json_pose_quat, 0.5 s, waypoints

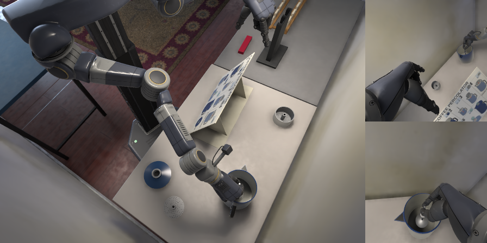R 699 8 174, 7 49 -87, 99 -15 0, 0, tips 15 35 124, 16 52 126, 6 44 66, -10 41 59, -21 41 54. L 419 299 497, 2 -2 -100, -100 -2 -1, 72, tips 15 12 123, 15 -106 124, 6 -43 74, -10 -40 66, -21 -39 60. Base. Camera 761 -195 1028, -42 22 -88, 63 77 -11
{"right": {"position": [0.699, 0.008, 0.174], "rotation": [0.169, -0.734, -0.629, -0.195], "gripper": 0.000, "thumb": [0.015, 0.035, 0.124], "index": [0.016, 0.052, 0.126], "middle": [0.006, 0.044, 0.066], "ring": [-0.010, 0.041, 0.059], "little": [-0.021, 0.041, 0.054]}, "left": {"position": [0.419, 0.299, 0.497], "rotation": [0.003, 0.714, -0.699, 0.014], "gripper": 0.072, "thumb": [0.015, 0.012, 0.123], "index": [0.015, -0.106, 0.124], "middle": [0.006, -0.043, 0.074], "ring": [-0.010, -0.040, 0.066], "little": [-0.021, -0.039, 0.060]}, "base": [0.000, 0.000, 0.000]}

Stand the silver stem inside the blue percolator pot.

{"right": {"position": [0.704, 0.011, 0.154], "rotation": [0.171, -0.739, -0.625, -0.183], "thumb": [0.017, 0.042, 0.122], "index": [0.017, 0.047, 0.124], "little": [-0.021, 0.041, 0.053]}, "left": {"index": [0.016, -0.106, 0.124]}}
